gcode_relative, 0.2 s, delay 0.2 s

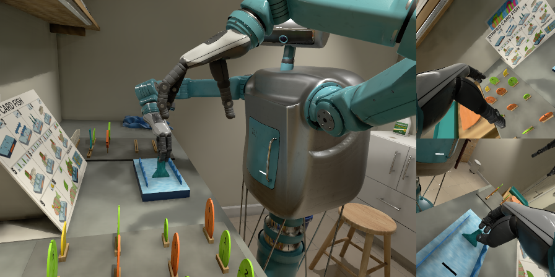R 458 -63 101, -3 4 -100, -17 98 5, 12, tips 16 33 125, 24 61 126, 6 60 126. L 450 288 317, 0 0 -100, -100 0 0, 96, tips 15 12 123, 21 -106 124, 4 -106 125. Base. Camera 572 720 399, -30 -91 -28, -95 29 9

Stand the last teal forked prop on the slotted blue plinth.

T1 G91 G1 X3.9 Y-4.9 Z17.9 A2.5 B0.0 C-0.5 S21.7
